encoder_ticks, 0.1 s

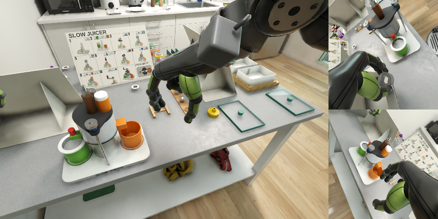R joints 112 36 -71 119 101 -77 36, 343 -15 1127, 0 0 -100, 58 82 0, 51, tips 15 14 124, 24 79 125, 7 80 125, -10 40 66, -22 39 60. L joints 101 73 -76 68 113 -103 -61, 430 487 1049, -8 10 -99, -42 90 12, 30, tips 15 -24 125, 24 -67 125, 7 -70 125, -10 -42 56, -22 -42 51. Torso joints 361. Base. Head 0 41. Camera 106 3 1337, 75 0 -66, 0 -100 0
3325,2455,1240,3407,3197,1174,2460,51,15,14,124,24,79,125,7,80,125,-10,40,66,-22,39,60,3193,2878,1179,2817,3335,880,1349,30,15,-24,125,24,-67,125,7,-70,125,-10,-42,56,-22,-42,51,361,0,0,2048,2048,2518

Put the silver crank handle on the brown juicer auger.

3326,2455,1240,3407,3198,1174,2461,50,15,14,124,23,80,125,7,80,125,-10,40,66,-21,40,59,3247,2852,1159,2878,3356,886,1449,15,17,-47,118,22,-57,122,6,-60,122,-10,-42,57,-21,-42,51,360,0,0,2048,2047,2519
